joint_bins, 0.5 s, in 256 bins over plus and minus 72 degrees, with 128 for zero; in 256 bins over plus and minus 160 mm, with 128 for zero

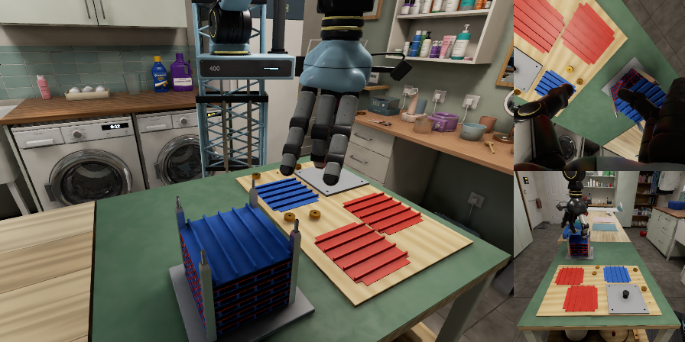R joints -20 43 -9 90 8 47 36, 780 173 238, 1 0 -100, 88 -48 1, 78, tips 0 -59 176, 30 122 159, 0 42 173, -30 125 157. Torso joints 702. Base. Camera 1213 17 413, -89 7 -44, 7 100 1

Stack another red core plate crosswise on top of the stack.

122 126 138 134 119 123 108 78 128 140 117 128 128 128 128 120 122 128 128 128 128 128 128 128
